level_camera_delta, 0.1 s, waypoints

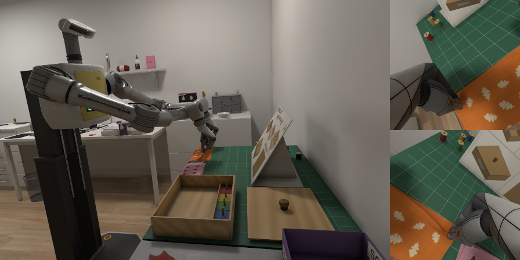R 20 378 1232, -34 94 6, 92 35 -18, 0, tips 18 46 134, 18 56 136, 7 49 68, -11 47 60. L 53 379 1444, -34 94 6, -92 -34 19, 0, tips 18 -46 135, 18 -56 136, 7 -49 68, -11 -47 60. Base. Camera 430, -2 21 98, 100 8 0

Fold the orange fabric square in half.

R512526498502500509501t506539477i509461476m500499501r500500500 L511524498503500509500t506459477i509541475m500500500r500500500 B500500500
